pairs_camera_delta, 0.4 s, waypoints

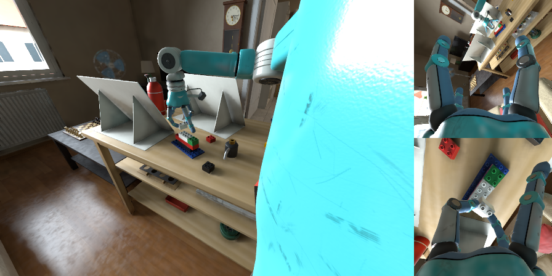R -97 -58 536, 4 84 54, -83 33 -45, 25, tips 0 -18 122, 92 0 112, 0 20 122, -98 0 107. L -454 34 -193, 37 -23 90, 87 44 -24, 126, tips 0 73 123, 73 0 123, 0 -73 123, -73 0 123. Base. Head -60 30. Camera 339, 0 -86 -50

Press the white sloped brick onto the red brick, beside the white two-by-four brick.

R: position x=-31 y=-2 z=+62 rotation rx=-4.1 ry=-7.0 rz=-3.7 grip=-15 thumb thumb_x=+0 thumb_y=+23 thumb_z=-15 index index_x=+3 index_y=+0 index_z=-3 middle middle_x=+0 middle_y=-34 middle_z=-24 ring ring_x=+0 ring_y=+0 ring_z=+0 | L: position x=+0 y=+0 z=+0 rotation rx=+0.0 ry=+0.0 rz=+0.0 | head pan=+0.1 tilt=+0.0
